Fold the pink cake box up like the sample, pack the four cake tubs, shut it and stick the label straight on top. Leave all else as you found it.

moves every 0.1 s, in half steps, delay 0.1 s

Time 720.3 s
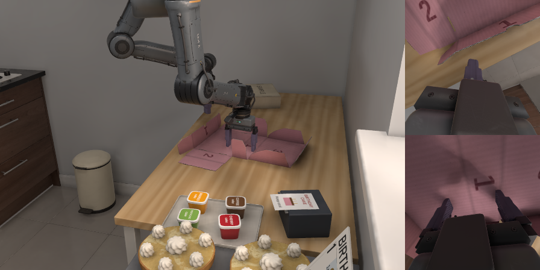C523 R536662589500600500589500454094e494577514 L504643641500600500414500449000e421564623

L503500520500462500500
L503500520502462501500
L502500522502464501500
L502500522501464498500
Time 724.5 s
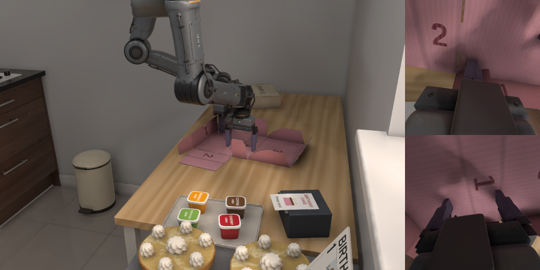C523 R536662589500600500589500454094e494577514 L523661630500600500453500412000e439573630

L539500536
L525500542
L516500541
L508510527
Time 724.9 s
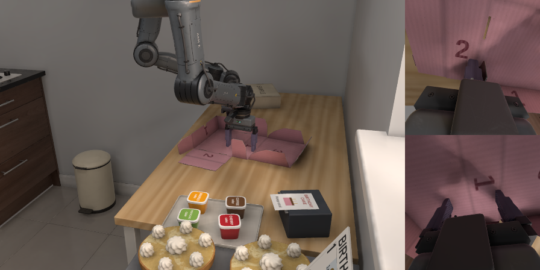C523 R536662589500600500589500454094e494577514 L529661637500600499453499412000e445575629

R497502498 L503516511
R494466499500502500500 L499512502
R489424499500506500460
R488408500500510500460
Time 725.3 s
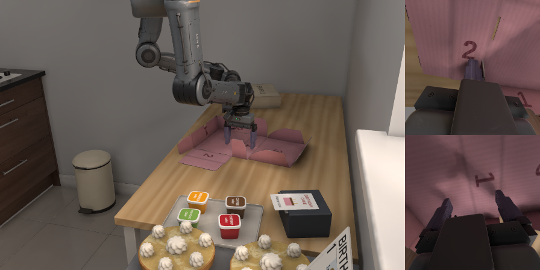C523 R535656589500600500588500453094e493577513 L530662640500600499453499412000e446575629

R483416502500514500460
R473442503500520500500
R462472502500528500500
R457490503500532500460
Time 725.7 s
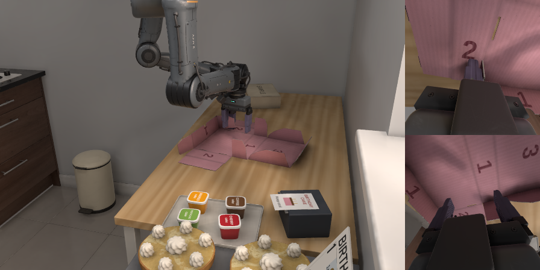C523 R530641589500600500582500442080e489578509 L530662640500600499453499412000e446575629

R457496503499534502460
R455500502499534502460
R454500504500536500460
R454500504500536500471
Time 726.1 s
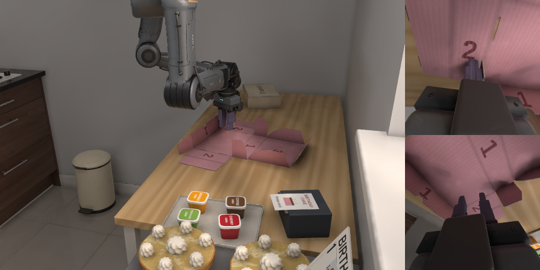C523 R520641590500600500564500423022e487578506 L530662640500600499453499412000e446575629

R454500504500534500500
R454500504500534500500
R456500505500534500500
R456500505500534500500
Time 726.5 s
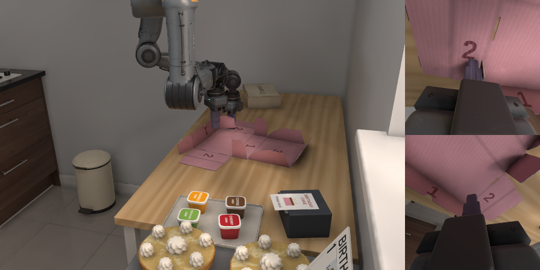C523 R509641591500600500538500407000e487578504 L530662640500600499453499412000e446575629

R454500504500534500500
R454500504500534500500
R457500503500534500500
R457500503500534500500
